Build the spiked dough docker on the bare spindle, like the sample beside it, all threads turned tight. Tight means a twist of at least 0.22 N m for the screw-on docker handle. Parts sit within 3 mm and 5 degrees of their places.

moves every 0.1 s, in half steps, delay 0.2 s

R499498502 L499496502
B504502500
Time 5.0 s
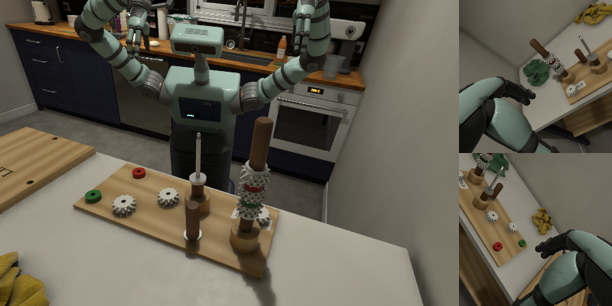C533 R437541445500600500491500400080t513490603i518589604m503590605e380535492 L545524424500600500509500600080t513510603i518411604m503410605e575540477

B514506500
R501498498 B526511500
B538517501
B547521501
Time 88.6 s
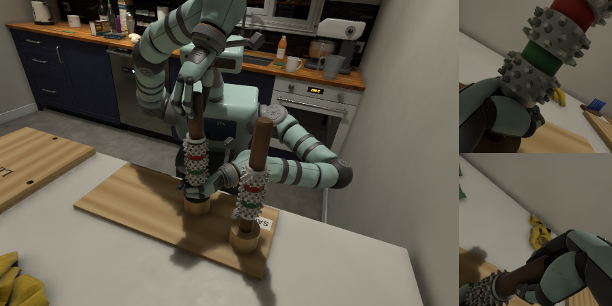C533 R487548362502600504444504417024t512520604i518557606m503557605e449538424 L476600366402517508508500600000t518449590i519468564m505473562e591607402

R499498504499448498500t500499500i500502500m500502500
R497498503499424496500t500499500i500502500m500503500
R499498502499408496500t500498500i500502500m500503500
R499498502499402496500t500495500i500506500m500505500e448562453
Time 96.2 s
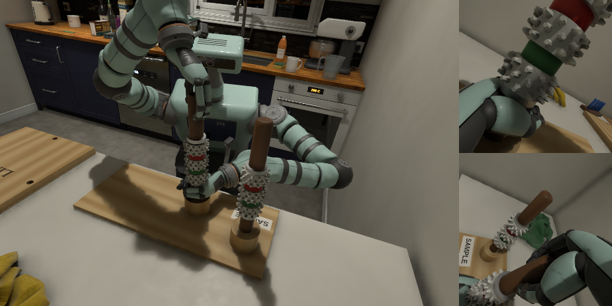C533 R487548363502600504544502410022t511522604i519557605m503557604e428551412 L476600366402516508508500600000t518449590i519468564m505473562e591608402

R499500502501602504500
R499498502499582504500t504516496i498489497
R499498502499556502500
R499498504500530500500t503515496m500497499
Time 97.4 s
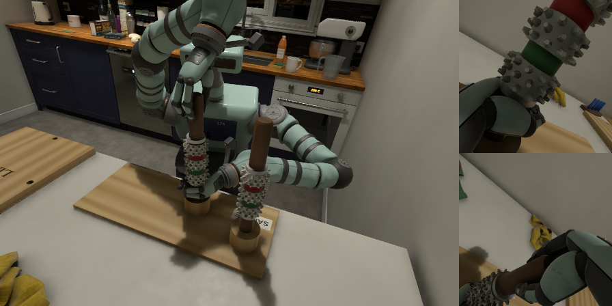C533 R487548362502600504445504417024t513521605i518558606m503557605e449538424 L476600366402517508508500600000t519448589i519467564m505473562e591607402

R497498503499424496500t500498500i500502500m500503500 L501496502
R499498504498408494500t500495500i500505500m500505500e429552453
R499496504498402494500
R499496502499400496500
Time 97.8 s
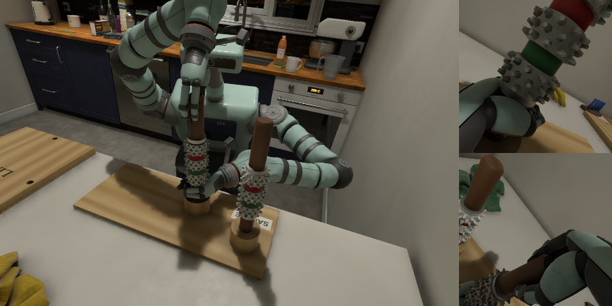C533 R487548362501600504489504401029t513518605i518561606m503560605e437541419 L476600366402517508508500600000t519448589i519467564m505473562e591607402

R499498502499400496500t500499500
R501498502499400496500
R501498504499400496500
R501500504499402496500
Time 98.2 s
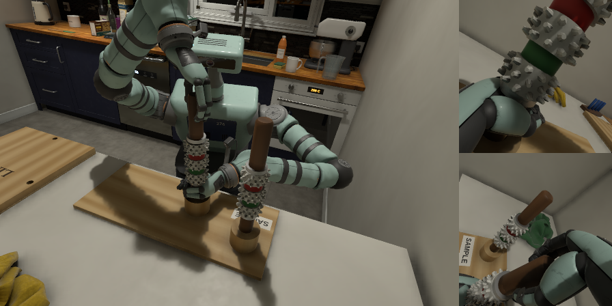C533 R487548362501600504561502421037t513514605i518564606m503563605e429553411 L476600366402517508508500600000t519448589i519467564m505473562e591607402

R501500504499422496500m500501501
R501498504499446498500
R499498504498472501500
R500498506498492501500
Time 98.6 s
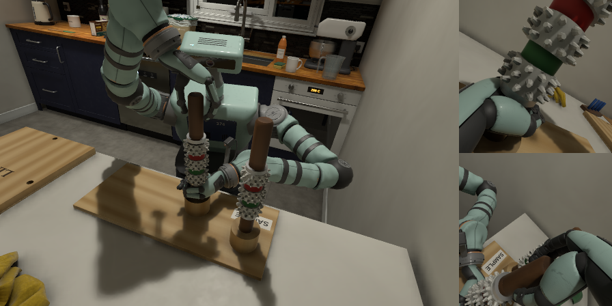C533 R487548362502600504597499475037t513514605i518564606m503564605e436555409 L476600366402517508508500600000t519448589i519467564m505473562e591607402

hold
hold
Rt500503500i500496500m500496500
Rt500505500i500494500m500494500
Rt500505500i500494500m500494500
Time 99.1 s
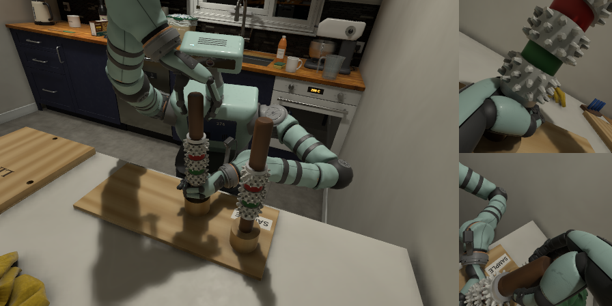C533 R487548362502600504598499483037t513514605i518564606m503564606e440553411 L476600366402517508508500600000t519448589i519467564m505473562e591607402

Rt500505500i500494500m500494500
Rt500505500
Rt500506499i500495499m500498499
Rt501513496i500491497m500497498
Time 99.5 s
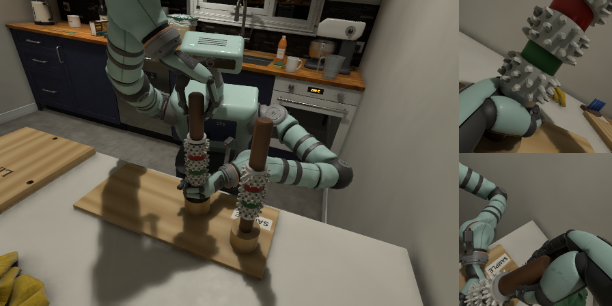C533 R487548362502600504598499483026t513519605i518558606m503558606e440553411 L476600366402516508508500600000t519448589i519467564m505473562e591607402

Rt501514496i499490497m500496498
R497498505500504500500t501512497i499492498m500497499
R497498505500522500500t501514496i499489497m500495498
R497498505501544502500t501515496
R497496505501570502500t502516496i500488497
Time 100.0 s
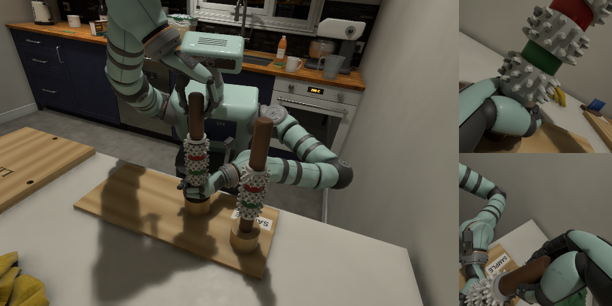C533 R487548362502600504598499479023t513521604i518557605m503556605e440553410 L476600366402516508508500600000t519448589i519467564m505473562e591607402

R499498502501594504500m501495499
R499498504501604504500t503515496i499489497
R499498504501604502500i499490497
R499498502502604501500t503513497i499491498m500496499e518460524
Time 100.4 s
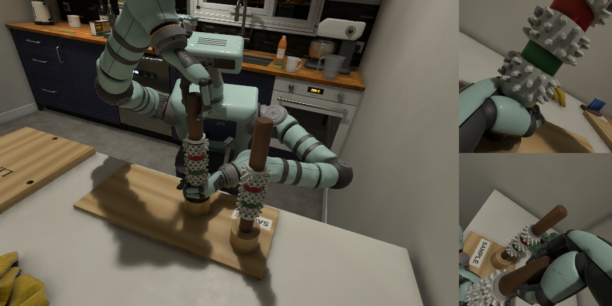C533 R487548363501600504569502428023t512521604i518556606m503556605e430555409 L476600366402517508508500600000t519448589i519467564m505473562e591607402

R501498502503604503500
R501498504501604504500t503512498i499492498
R501498504501602504500t503511498
R499498504501582504500m500497499
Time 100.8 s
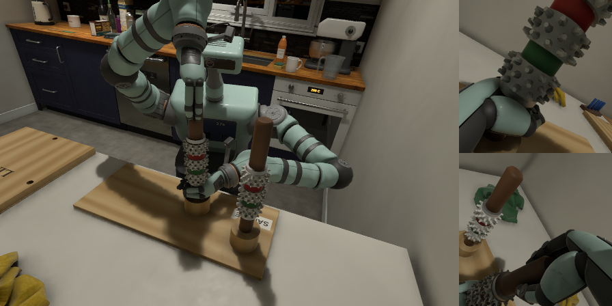C533 R487548363502600504496504400023t512520604i518556606m503556605e432546416 L476600366402517508508500600000t519448589i519467564m505473562e591608402

R499498504501558502500t502510498i499493498
R499498504500530500500t502509498i499494498m500498499
Rt502508498
hold
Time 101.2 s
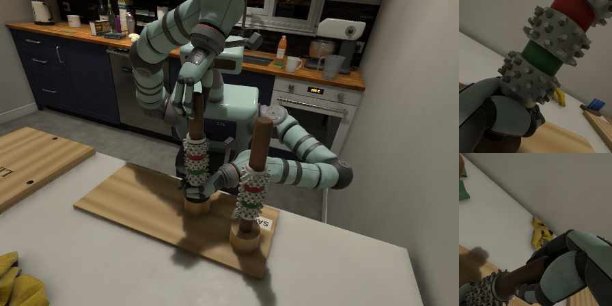C533 R487548363502600504444504417023t513520605i518556606m503556605e448538424 L476600366402516508508500600000t519448589i519467564m505473562e591608402

Rt502511497i500493498
Rt501509498
R499496502498496501500t500503500i500498500m500499500
R499496502500488500500t500499500i499500500m500501500
R499498504500470500500t500499500i499501500
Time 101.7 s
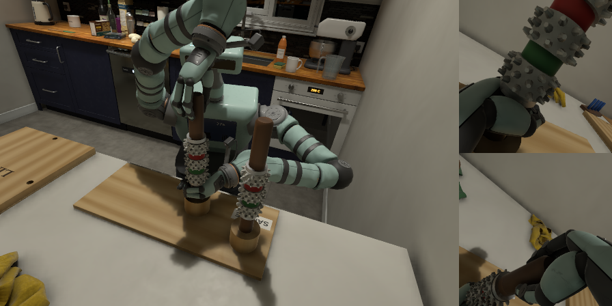C533 R487548363502600503443504418024t513520604i518557605m503556605e449538424 L476600366402517508508500600000t519448589i519467564m505473562e591608402

R499498504499448498500t500498500i500502500m500502500
R497498503499424496500t500498500i500503500m500503500
R497498503499406496500t500495500i500506500m500507500e430552450
R499498502499400496500t500497500
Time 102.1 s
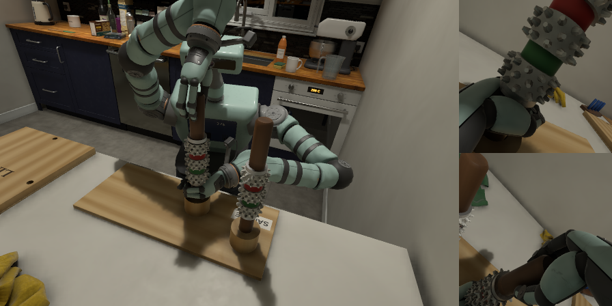C533 R487548363501600504471504404028t513518605i517559606m503558605e442539421 L476600366402516508508500600000t519448589i519467564m505473562e591608402

R501498502499400496500i500503500
R499498502501400496500
R499498502501400496500
R501498502499400496500
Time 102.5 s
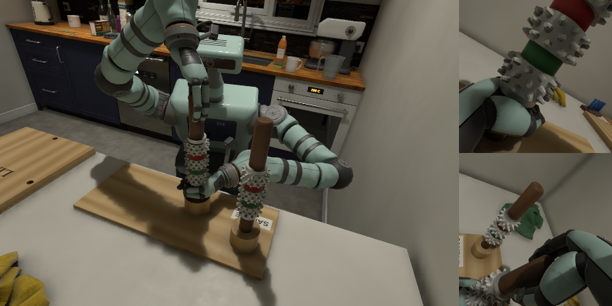C533 R487548363501600503546502411037t513514605i517564606m503564605e429550412 L476600366402516508508500600000t519448589i519467564m505473562e591608402

R501498504499404496500
R501498504499422496500
R501498504498446499500
R499500504498472501500
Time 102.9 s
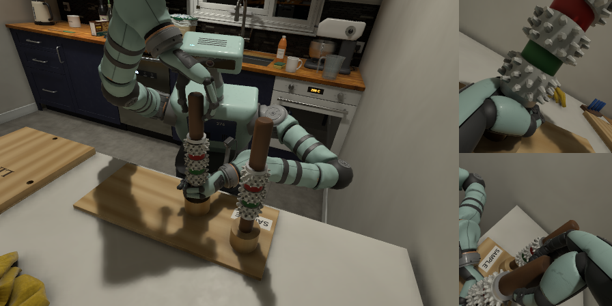C533 R487548363502600504594500465037t513514605i517564606m503564605e434556409 L476600366402517508508500600000t519448589i519467564m505473562e591608402

hold
hold
Rt500504500i500496500m500497500
Rt500506500i500494500m500495500
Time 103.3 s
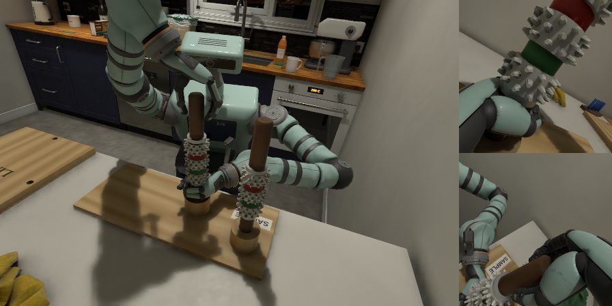C533 R487548363502600504599499483037t513514605i517564606m503564605e440553410 L476600366402516508508500600000t519448589i519467564m505473562e591608402

Ri500494500m500495500
Rt500505500i500495500m500495500
Rt500501500i500498500m501500500
Rt500508498i500494498m500499499
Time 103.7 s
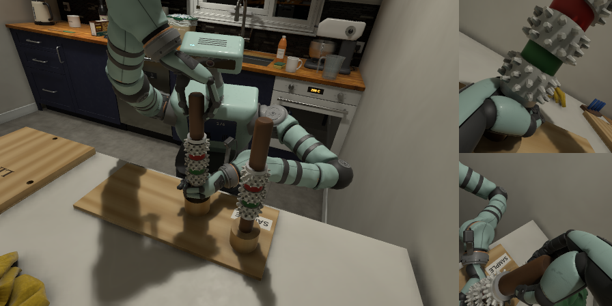C533 R487548363501600504598499483027t513519605i517559606m503559605e440553410 L476600366402516508508500600000t519448589i519467564m505473562e591608402

Rt501515496i500489497m500497499
Rt501519494i500487496m500495498
R499496504500504500500
R499496504500520500500t502519495i499485496m500495499
R497498505500544500500
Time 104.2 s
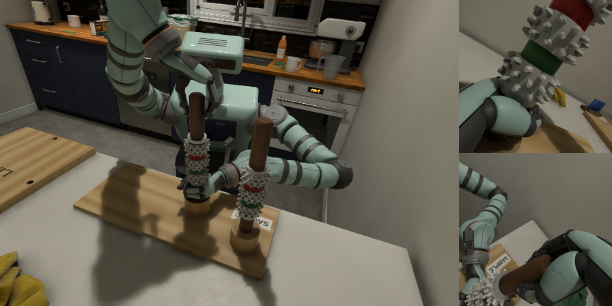C533 R487548362501600504598499482023t513522604i518558605m503557604e440553410 L476600366402516508508500600000t519448589i519467564m505473562e591608402

R497498505501572502500
R497498505501594504500t503518495i500486496
R499498504501602504500t503516496i500488497m501496499
R499498502503604503500t503513496i499490497m501497499
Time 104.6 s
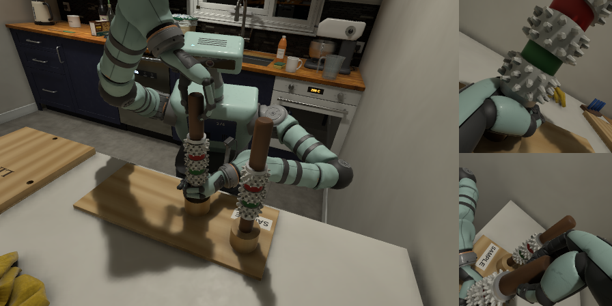C533 R487548363501600503582501443023t512521604i517557606m503557605e432556409 L476600366402517508508500600000t519448589i519467564m505473562e591607402

R501498502502604501500t503512497i499491497
R501498502501604504500t503511497m500498499
R499498502501606504500
R499498504501602504500t504514496i499490497m500497499
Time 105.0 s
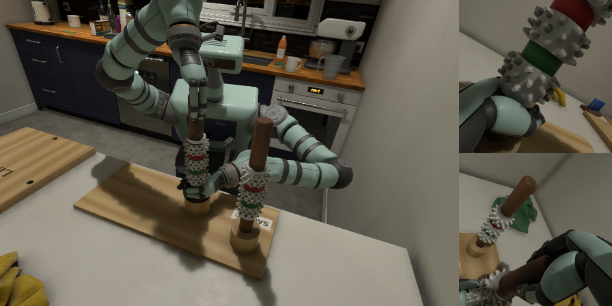C533 R487548363502600504516504401023t512521604i518557605m504557605e430548414 L476600366402516508508500600000t519448589i519467564m505473562e591608402

R499498504501580504500t504517495i499489497
R499496504499556502500t504519495i499487497m500496499
R499496502498530501500t504520494i499486496m500495499
hold
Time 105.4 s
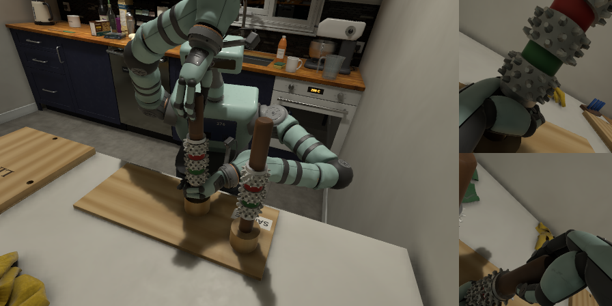C533 R487548363502600504450505413023t513521604i518557605m504557604e445538423 L476600366402516508508500600000t519448589i519467564m505473562e591608402

R497498505500502500500t503517495i499487496m500496498
Rt503515496i499488497m500497499
Rt503514496i499489497
R499496502500498500500t502511498i499492498m500498500
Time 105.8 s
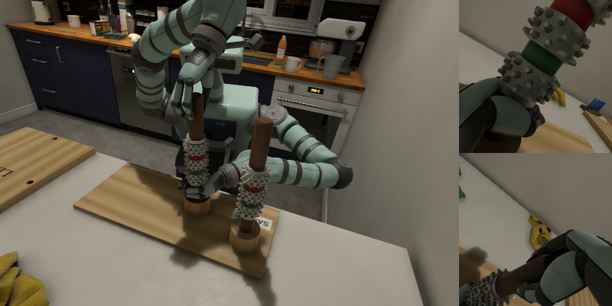C533 R487548363502600504442504418023t513521604i518557606m503556605e449538424 L476600366402517508508500600000t519448589i519467564m505473562e591607402

R499496502500496500500t501504499i500497499m500499499
R499498504500488500500t500499500i500501500m500500499
R499498504499468498500t500499500i500501500m500501500
R499498502499448498500t499499500i500502500m500502500e443522469
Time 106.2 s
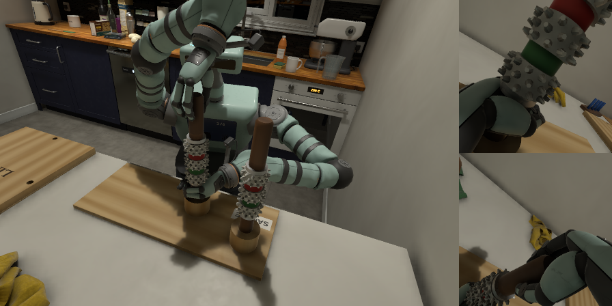C533 R487548363502600504446504416025t514520604i518558606m503557604e448538424 L476600366402517508508500600000t519448589i519467564m505473562e591607402

R497498503499426496500t499498500i500502500m500503500
R499498502499408496500t499495500i500506500m500506501
R499496502499400496500i500504500
R499498502499398496500t500497500
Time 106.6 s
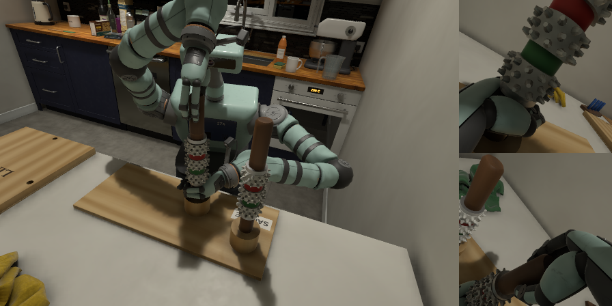C533 R487548363502600504489504401029t513518605i518561606m503559604e437541419 L476600366402516508508500600000t519448589i519467564m505473562e591607402

R499498502498400494500
R501498504499400496500e510550470
R501498504499400496500
R501500502499404496500
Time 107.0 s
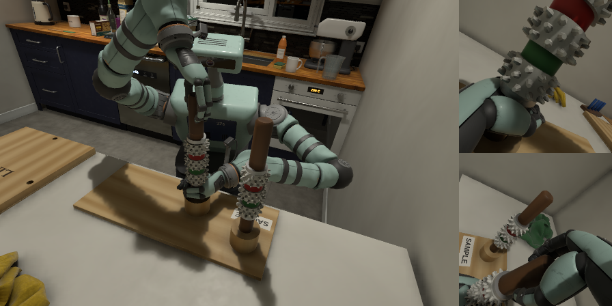C533 R487548363502600503561501421037t513515605i518564606m503564605e428553411 L476600366402517508508500600000t519448589i519467564m505473562e591607402

R501498504499422498500
R501498504499446498500
R499498504498472501500
R499498504498492501500
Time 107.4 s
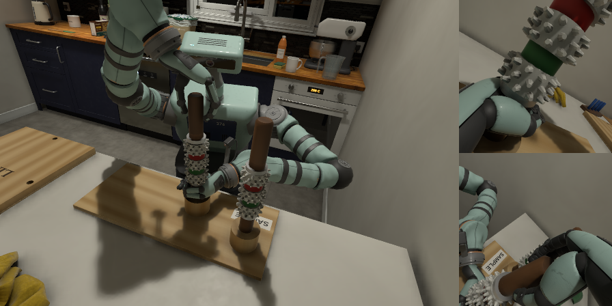C533 R487548363502600504598499479037t513514605i518564606m503564605e439554410 L476600366402516508508500600000t519448589i519467564m505473562e591608402

hold
hold
Rt500504500i499496500m500497500
Rt500506500i499494500m500494500
Ri500494500
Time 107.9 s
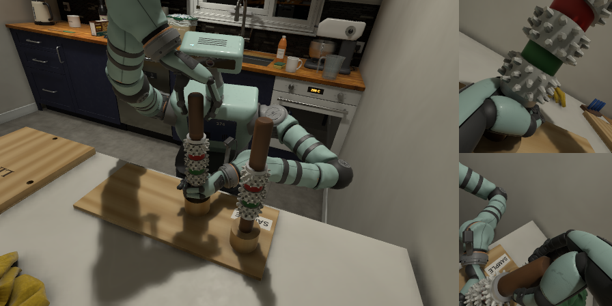C533 R488548362502600503598499483037t513514605i518564606m503564605e440554410 L476600366402516508508500600000t519448589i519467564m505473562e591607402

Rt500505500i500495500m500495500
Rt500502499i500497499m500499499
Rt501510498i500493498m500498499
Rt501516495i500489496m500496498
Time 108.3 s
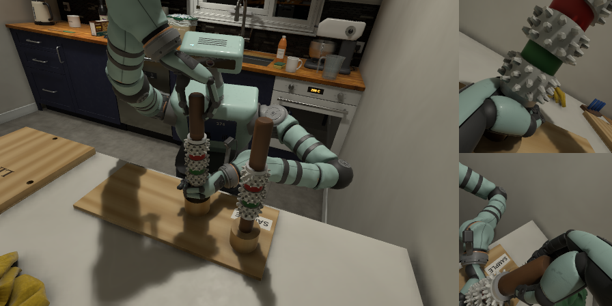C533 R488548362502600503598499482026t513519605i518558606m503557606e440554410 L476600366402516508508500600000t519448589i519467564m505473562e591608402

Rt501518495i499488497
R498498507500502500500t501519494i499487496m501494498
R498498507501520502500
R497498505501544502500t502519494i500486496
R497498503501572502500m500494498
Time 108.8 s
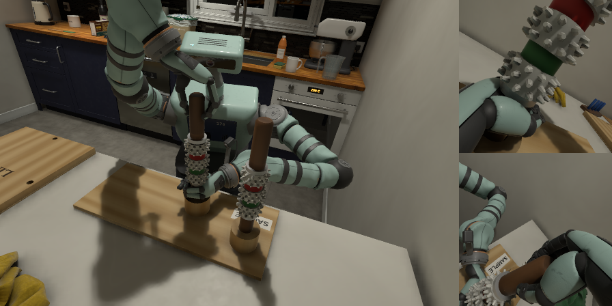C533 R488548363502600503598499480023t512521604i518557605m503556605e440554410 L476600366402516508508500600000t519448589i519467564m505473562e591607402

R499498502501594504500i499486496
R501498504501602504500t504518495i498487496
R501498504501604504500t504517496i499488497
R499498502501606504500t504516496i499489497m500495499
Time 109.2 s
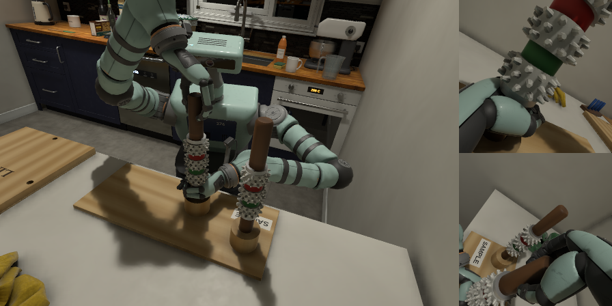C533 R487548363501600503562502421023t512521604i518557605m503556605e429554410 L476600366402516508508500600000t519448589i519467564m505473562e591607402

R499498502501606502500t503515496i499490497m500496499
R501498502501604502500t503514496
R501500502501600504500t503513497i499491498
R499498504501582504500
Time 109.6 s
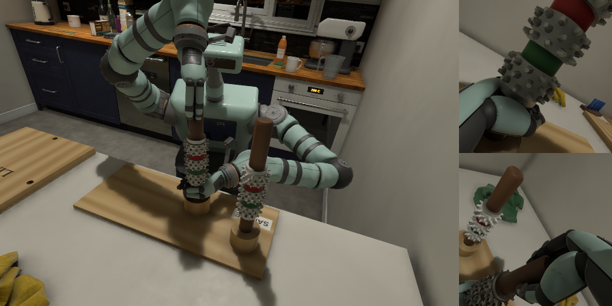C533 R487548363501600504495504400023t512521604i518557605m503556605e432545416 L476600366402516508508500600000t519448589i519467564m505473562e591608402

R499498504501558502500t503514497
R499498502500530500500
hold
hold
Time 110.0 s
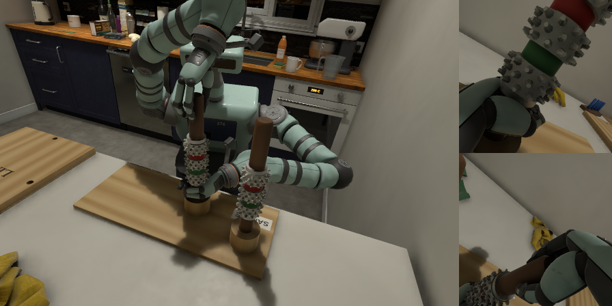C533 R487548363502600504444504417023t513521604i518557606m503556605e448538424 L476600366402516508508500600000t519448589i519467564m505473562e591607402

Rt502512497m500497499
R499498504t502509498i500493498m500498499
R499498504498496501500t501503500i500498500m500499500
R499498504498488501500t500499500i500501500m500501500
R497498503500468500500t500499500i500501500
